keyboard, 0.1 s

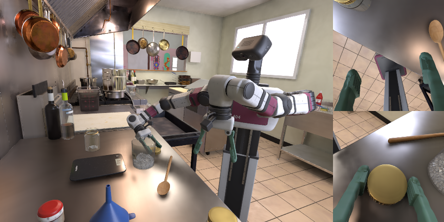R -48 437 901, 64 57 -51, -62 0 -78, 65. L 162 259 516, 0 100 0, -92 0 39, 100. Camera 456, 1 24 97, 100 -4 0

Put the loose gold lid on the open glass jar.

R> r5 x14
